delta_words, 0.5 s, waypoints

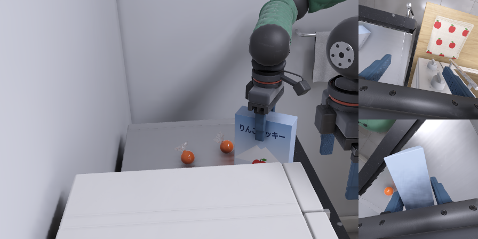R 174 516 839, 0 100 0, -49 0 -87, 51. L 241 421 553, 0 100 0, 3 0 -100, 110. Camera 678, -3 50 87, 100 5 0

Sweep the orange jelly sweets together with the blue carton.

R near 1 tipnear 1 close 6 L away 1 tipaway 0
